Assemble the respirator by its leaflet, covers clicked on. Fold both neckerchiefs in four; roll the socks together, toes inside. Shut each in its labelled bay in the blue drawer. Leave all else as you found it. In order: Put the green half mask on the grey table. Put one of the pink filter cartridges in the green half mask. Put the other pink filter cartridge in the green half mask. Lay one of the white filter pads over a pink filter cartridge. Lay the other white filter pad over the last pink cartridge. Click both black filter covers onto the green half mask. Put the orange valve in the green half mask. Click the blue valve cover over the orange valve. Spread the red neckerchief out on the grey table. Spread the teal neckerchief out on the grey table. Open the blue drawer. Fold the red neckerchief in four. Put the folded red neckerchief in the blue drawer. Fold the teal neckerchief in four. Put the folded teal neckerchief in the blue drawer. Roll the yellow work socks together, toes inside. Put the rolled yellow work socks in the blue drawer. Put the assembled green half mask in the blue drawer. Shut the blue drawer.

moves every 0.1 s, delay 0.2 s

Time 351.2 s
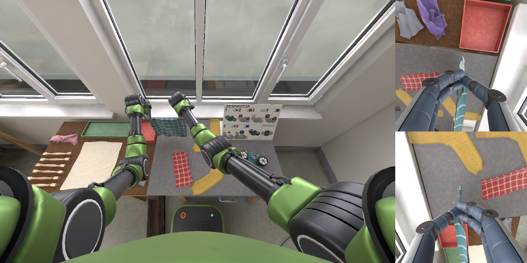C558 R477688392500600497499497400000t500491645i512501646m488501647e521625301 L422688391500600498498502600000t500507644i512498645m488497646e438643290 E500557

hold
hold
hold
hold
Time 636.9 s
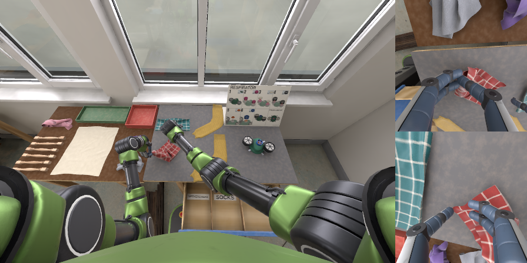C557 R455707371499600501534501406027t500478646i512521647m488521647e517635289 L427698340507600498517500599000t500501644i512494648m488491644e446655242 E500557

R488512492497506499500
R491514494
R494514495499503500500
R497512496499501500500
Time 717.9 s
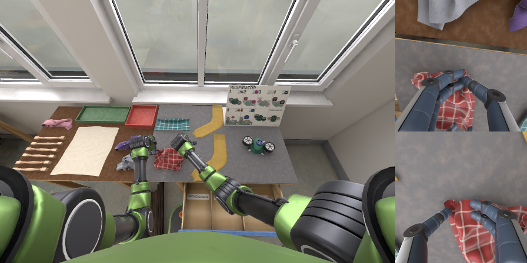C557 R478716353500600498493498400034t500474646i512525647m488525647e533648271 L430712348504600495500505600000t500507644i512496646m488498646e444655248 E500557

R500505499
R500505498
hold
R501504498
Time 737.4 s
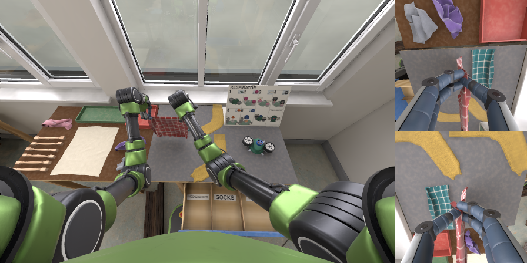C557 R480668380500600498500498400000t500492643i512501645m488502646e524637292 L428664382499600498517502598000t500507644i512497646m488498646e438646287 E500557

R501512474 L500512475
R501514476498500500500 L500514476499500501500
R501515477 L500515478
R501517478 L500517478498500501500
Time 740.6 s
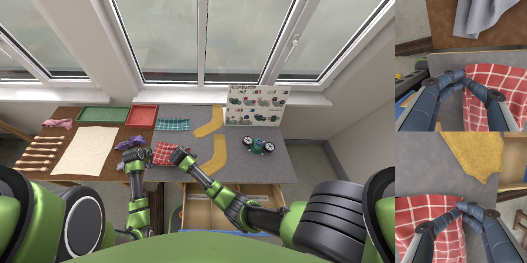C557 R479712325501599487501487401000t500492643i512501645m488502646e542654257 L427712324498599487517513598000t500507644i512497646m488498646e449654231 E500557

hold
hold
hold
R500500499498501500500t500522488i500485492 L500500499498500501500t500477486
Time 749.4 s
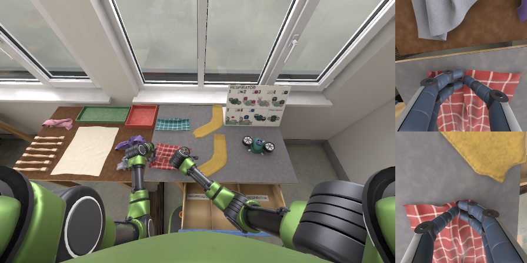C557 R480717332500600499484499401000t500488647i512503647m488503648e541653258 L427717340500600498524502597000t500512646i512496647m488497647e446655241 E500557

Rt500527484i500479488m500478487 Lt500493497i500505498m500506497
R501503498 L500504497t500483491i500513493m500515493
Rm500478488 Lt500474485i500520489m500521489
R501504498 Lt500473484i500521488m500521488
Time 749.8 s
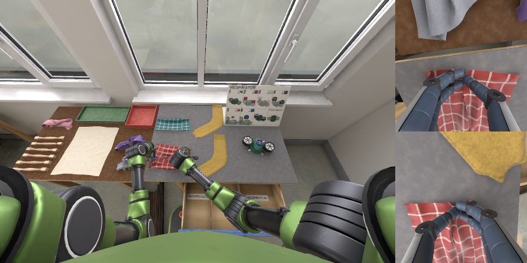C557 R480717332500600499484499401000t500490645i512500646m488502647e541653258 L427717341500600499524501597000t500510646i512497647m488498647e446655241 E500557

hold
hold
L500503498
R501503498
L500504498
R501504498
L500503498
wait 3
L500504498
hold
hold
L500503498
hold
hold
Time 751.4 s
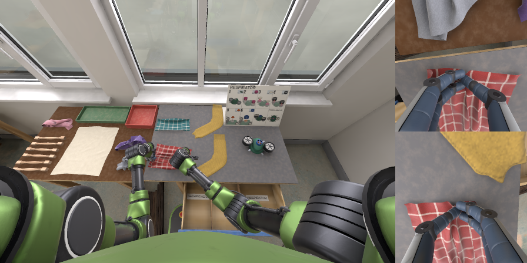C557 R480717332500600498484498401000t500490645i512500646m488502647e541653258 L427717340500600498524502597000t500508645i512499646m488502645e446655241 E500557

R501501498 L500501498
R501499498 L500498498
R501495498 L500494498
R501491498 L501490499m500517490
R501487499 L501487499t500476486
R501486499 L501487499
R501489499 L501489499
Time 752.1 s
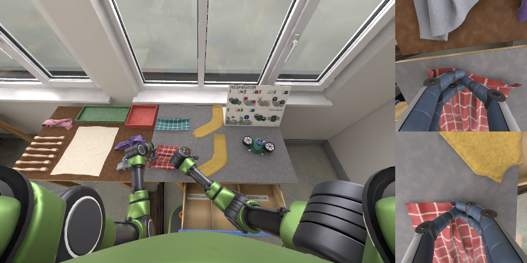C557 R481715331500600498484498401000t500490645i512499646m488502647e542653257 L427715340500600498524502597000t500507644i512499646m488504645e446655240 E500557

R501492500 L500492499
hold
hold
R500499499
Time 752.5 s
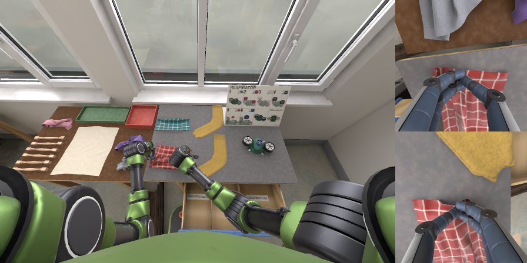C557 R481712331500600498484498401000t500490645i512499646m488502647e542654257 L427712340500600498524502597000t500506644i512499646m488504645e446655240 E500557

L501499500
hold
hold
hold
hold
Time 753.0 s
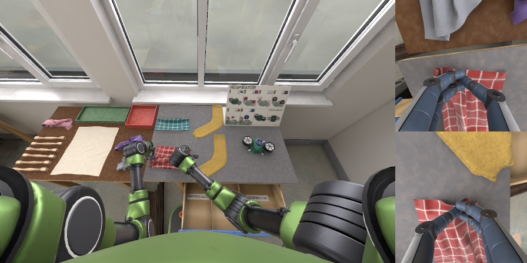C557 R481712331500600498484498401000t500490645i512499646m488502647e542654257 L427712340500600498524502597000t500506644i512498646m488504645e446655241 E500557

hold
hold
hold
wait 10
R501498499 L501498499
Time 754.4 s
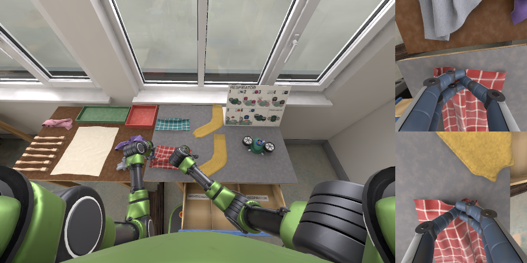C557 R481712331500600498484498401000t500490645i512499646m488502647e542654257 L427712340500600498524502597000t500506644i512498646m488504645e446655241 E500557

R501495501500499500500 L500494499500500501500
R501490503500498500500 L500489500
R500484506500497501500 L500484501500499501500
R500479508501496501500 L500479502
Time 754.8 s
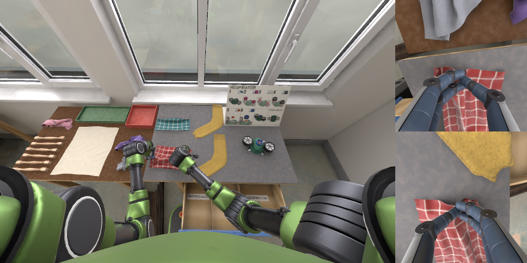C557 R481710332500600498485498401000t500490645i512499646m488502647e542653257 L427710340499600498524502597000t500505644i512498646m488504645e446655241 E500557

R501476509501496500500 L501475502501498500500
R501474510501496500500 L500474502501498500500
R500473510501496500500 L500473502501498500500
R500473510500496500500 L500473503500498500500
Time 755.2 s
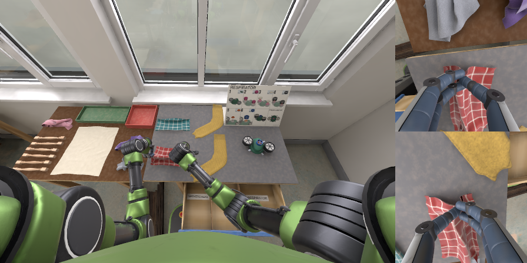C557 R481703335500600499489499401000t500490645i512499646m488502647e541653258 L427703341499600499522502597000t500505644i512498646m488503645e446655241 E500557

R500473510500496500500 L500473503500498500500
R500473510500496500500 L500473503500498500500
R500473510501495500500 L501473502501498500500
R500473510501495500500 L501473502
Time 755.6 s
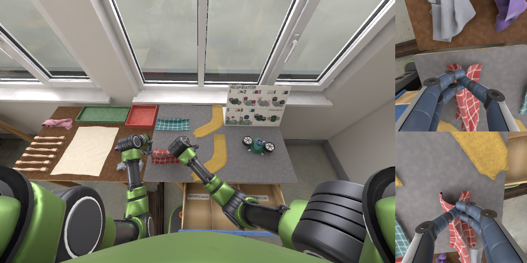C557 R481694339500600499494499400000t500490645i512499646m488502647e540653261 L427694342499600499520501598000t500505644i512498646m488503645e445655243 E500557

R500475509501496500500 L501475502501498500500
R501478508501497500500 L501478502
R501482506500497500500 L500482502
R500486505 L500486501
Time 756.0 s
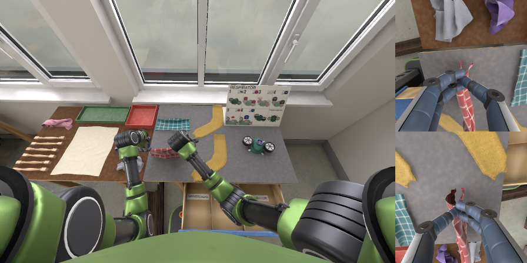C557 R481686342500600500499500400000t500490645i512499646m488502647e538652263 L427686343499600500518500598000t500505644i512498646m488503645e445655246 E500557

L500491500
R501496501
hold
R501499499
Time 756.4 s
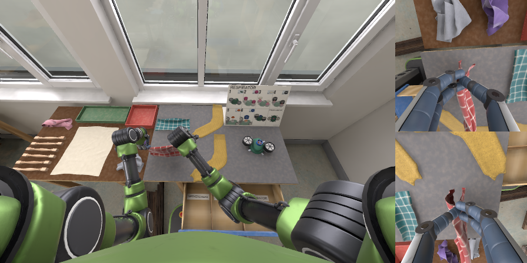C557 R480682343500600499500499400000t500490645i512499646m488502647e537651265 L427682343500600500518500598000t500505644i512498646m488503645e445655247 E500557

hold
hold
hold
hold
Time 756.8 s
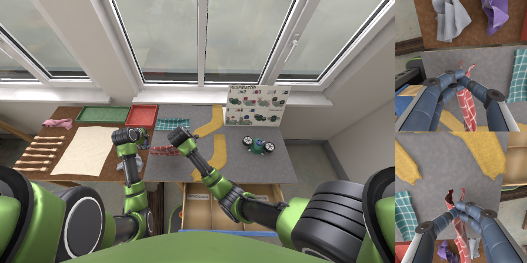C557 R480682343500600500500500400000t500490645i512499646m488502647e537651265 L427682343499600500518500598000t500505644i512498646m488503645e444655247 E500557

hold
hold
hold
hold
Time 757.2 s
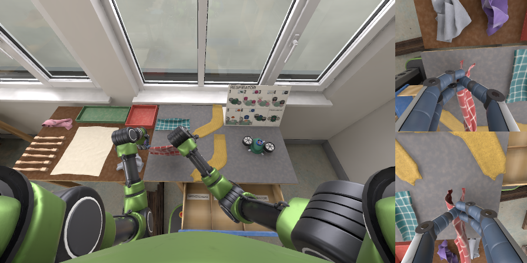C557 R480682343500600500500500400000t500490645i512499646m488502647e537651265 L427682343499600500518500598000t500505644i512498646m488503645e444655247 E500557

hold
L501499499
hold
R500499502501499500500 L500499499501499499500
R498500506502498500500 L499500499501498498500
R496501513502496499500 L497501500502496496500
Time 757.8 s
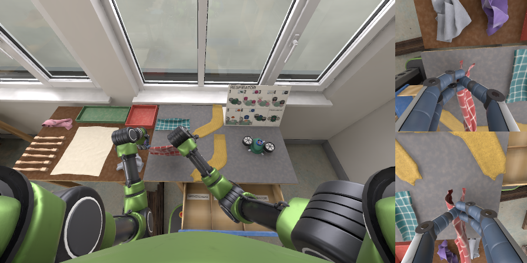C557 R480682344500600500501500400000t500490645i512499646m488502647e537651265 L427682343500600500518500598000t500505644i512498646m488503645e445655247 E500557

R494502518503494499500 L495502500503495495500
R492502522503493499500 L494502500504494494500
R492503524504493499500 L494503500505493494500
R491502525504493499500 L495503500505493493500
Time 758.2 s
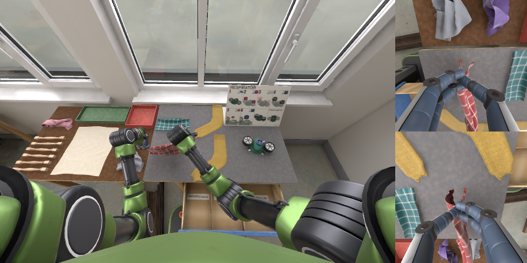C557 R478683349501600502507502400000t500490645i512499646m488502647e535650268 L425683344505600503512496599000t500505644i512498646m488503645e445655246 E500557

R490502526504492499500 L495503500505493493500
R489502526504492499500 L495502501505493493500
R489502526504492498500 L495503501505493493500
R488502525504492498500 L496503501505493493500
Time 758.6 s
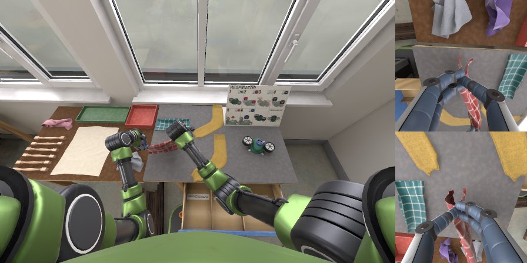C557 R475684358502600507516506401000t500490645i512499646m488502647e531648273 L423684344513599510504490599000t500505644i512498646m488503645e445655244 E500557

R488502525504492499500 L497503501505493493500
R487502525504492499500 L497503501505493493500
R487503525505493499500 L498503501505493493500
R487503524505493499500 L498503502505493493500
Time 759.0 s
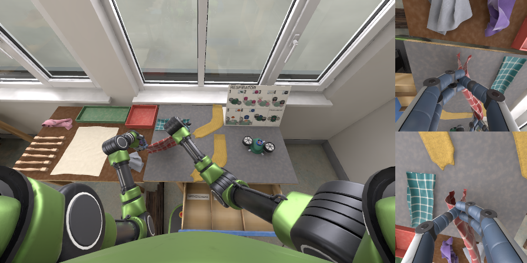C557 R471685367504599511525510404000t500491645i512499646m488502647e527644278 L422685345520597516494484599000t500505644i512498646m488503645e447655242 E500557

R487502524505492499500 L499503502505493493500
R486502523504492499500 L500503502505493493500
R485502523504492499500 L500503502505492493500
R485502522504493499500 L500502503504493493500
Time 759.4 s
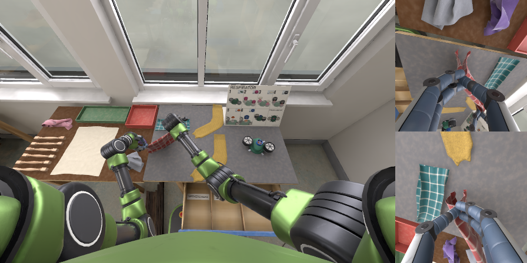C557 R466686376505599516534514407000t500491645i512499646m488502647e524641284 L421686346527593524485480597000t500505644i512498646m488503645e448655240 E500557

R486502520504493499500 L500502503504494494500
R489502517503494499500 L500502502503495495500
R491501513503495499500 L501502501503496496500
R494500508 L501501501502497497500
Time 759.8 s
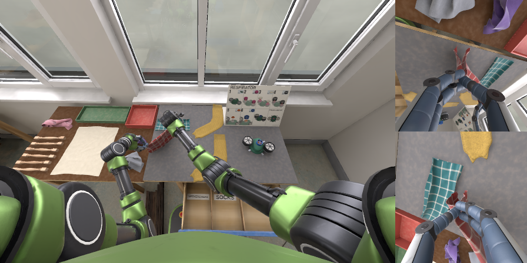C557 R461687384505598520541517410000t500491645i512499646m488502647e520636289 L421687348531590530476477594000t500505644i512498647m488503645e448655239 E500557

hold
hold
hold
hold
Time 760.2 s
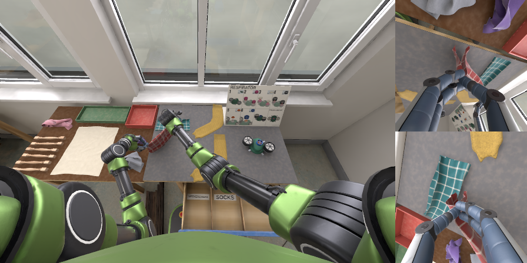C557 R459688386505597522544518412000t500491645i512499646m488502647e518634290 L421688348533589532473476593000t500505644i512498647m488503645e449655238 E500557

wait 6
R502503499 L502502498
R503507499 L502505497
R504511498 L503510497499501500500
R505513497501500501500 L504512496498501500500
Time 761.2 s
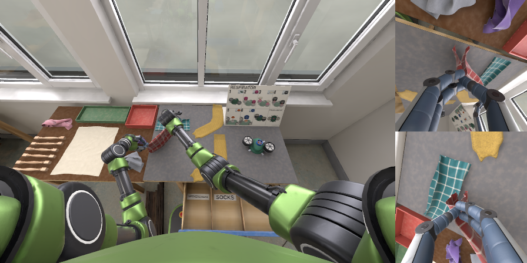C557 R459689386505597522544518412000t500491645i512499646m488502647e519635290 L422689348533589532473476593000t500505644i512498647m488503645e449655238 E500557

R508511494 L507512493497502500500
R511509490 L510509490497502500500
R513506487502500500500 L512506488497502499500
R514506486 L513505487
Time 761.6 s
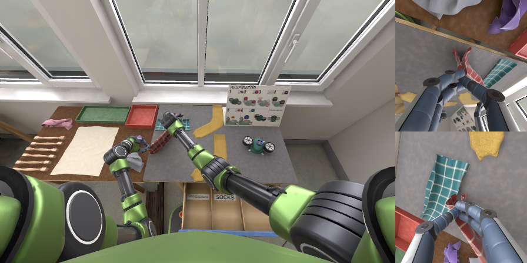C557 R461693384504597523543519412000t500491645i512499646m488502647e521637288 L424693346534590529475479594000t500505644i512498647m488503645e450655237 E500557

R514506486502500500500 L514505487497501499500
R514506487 L514506487497502499500
R513507487 L513506488497502499500
R513508488501500500500 L512508488497502499500
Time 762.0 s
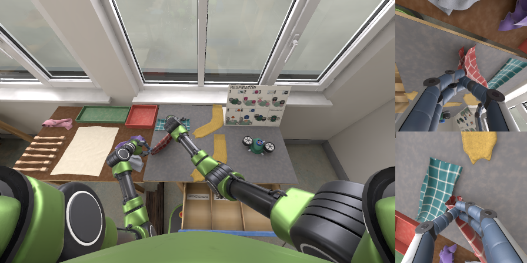C557 R466695380504597525543520412000t500491645i512499646m488502647e525641283 L428695342535590526476482595000t500505644i512498647m488503645e451654234 E500557

R512510488501500500500 L512510488497502499500
R512510489502500501500 L512511488497502500500
R511511489 L511511489497502500500
R511511489502500500500 L511511489497502500500
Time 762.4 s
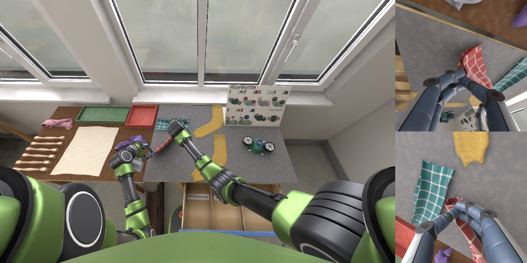C557 R469698376504597526543522413000t500491645i512499646m488502647e529645279 L432698338537591521478486597000t500505644i512498647m488503645e452654231 E500557

R511512489 L511512489497501499500
R511512488501500500500 L511512490497501499500
R511511489502500501500 L511511490497501499500
R512512489 L511511490497502499500
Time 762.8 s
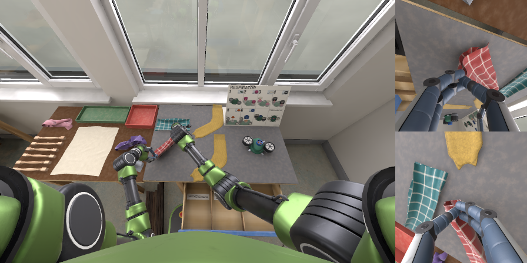C557 R473702373504596527543523413000t500491645i512499646m488502647e532647274 L435703335538591517480490597000t500505644i512498647m488503645e452653228 E500557

R512512489 L511511489497502499500
R511512488501500500500 L511512489497502500500
R511511489502500500500 L511512489497502500500
R511512488 L511511489
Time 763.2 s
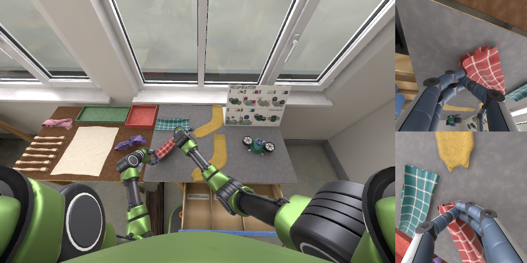C557 R477707369503596529543525413000t500491645i512499646m488502647e535650270 L439707331539591513482493598000t500505644i512498647m488503645e453653226 E500557

R511511489 L511511489497502499500
R511511489501501500500 L511511489
R510510490 L510511490497502499500
R509509491502500500500 L509509491
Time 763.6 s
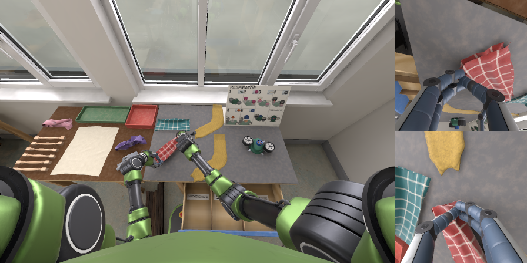C557 R480711366503595531543526413000t500491645i512499646m488502647e539651266 L443711327540591509484497599000t500505644i512498647m488503645e453653224 E500557

R508508492 L507507493498501500500
R506505494 L506505494
R504503496
R502501498
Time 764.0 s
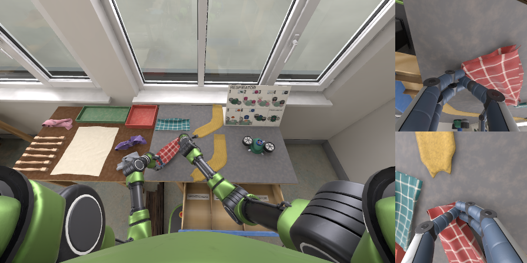C557 R483714363503595532543527414000t500491645i512499646m488502647e541652263 L445714325540591507485499599000t500505644i512498647m488504645e453652223 E500557

hold
hold
hold
hold
hold
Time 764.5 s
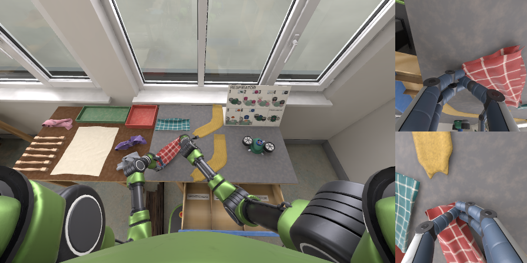C557 R483714363503595532543527414000t500491645i512499646m488502647e541652263 L445714325540591507485499599000t500505644i512498647m488503645e452652222 E500557

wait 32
R501499499t500521488i500487492m500483490 Lt500483490i500516491m500511493
Rt500507495i500502497m500499496 Lt500498497i500500497m500496499
Rt500491500i500519501m500515500 Lt500514501i500484500m500480501
Rt500486501i500521501m500519500 Lt500519502i500480500m500476501
Rt500483502i500523502m500520501 Lt500520503i500479501m500478502
Rt500491501i500512501m500510500 Lt500510501i500489500m500488501
Rt500497500i500505500 Lt500503501i500497501
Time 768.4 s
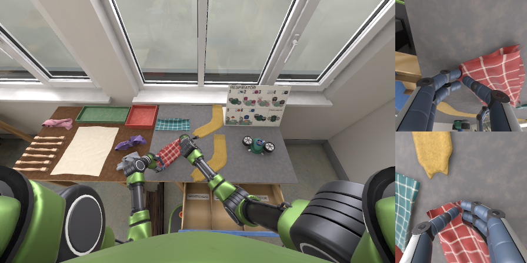C557 R483714363503595532543527414023t500479645i512518646m488519646e541653263 L445714325540591507485499599023t500521645i512481646m488482646e453652222 E500557

Lt500499500i500501500
Ri500499500
R500498499
L500498499
hold
